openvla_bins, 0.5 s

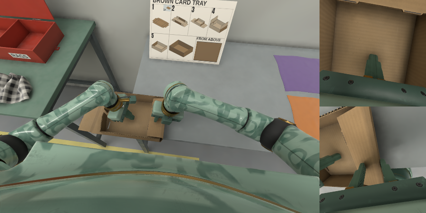R 7 59 588, -23 43 87, 97 21 15, 38. L -135 50 651, 34 47 81, -21 88 -42, 0. Base. Head 7 63. Camera 1400, 0 -45 -89

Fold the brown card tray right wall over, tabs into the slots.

145 124 114 129 107 140 122 128 128 128 128 128 128 0 128 128 128 128 128
